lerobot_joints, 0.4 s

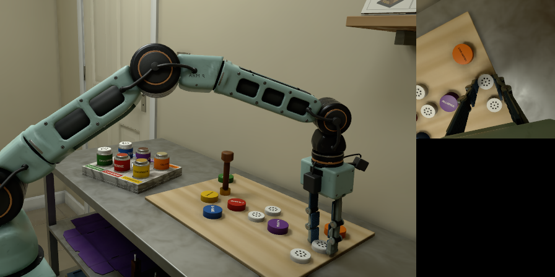R joints 19 48 -20 61 19 68 -30, 607 -316 37, 11 -2 -99, -15 -99 0, 42. Torso joints 236. Base. Camera -78 -723 450, 62 74 -25, 77 -63 5
{"j1.pos": 19.3, "j2.pos": 48.2, "j3.pos": -20.4, "j4.pos": 61.2, "j5.pos": 19.0, "j6.pos": 67.7, "j7.pos": -30.2, "grip.pos": 30, "t1.pos": 236.0, "forward.pos": 0.0, "left.pos": 0.0, "turn_left.pos": 0.0}

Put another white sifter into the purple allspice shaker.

{"j1.pos": 12.4, "j2.pos": 40.9, "j3.pos": -22.7, "j4.pos": 69.3, "j5.pos": 18.5, "j6.pos": 66.9, "j7.pos": -29.2, "grip.pos": 20, "t1.pos": 235.8, "forward.pos": 0.0, "left.pos": 0.0, "turn_left.pos": 0.0}
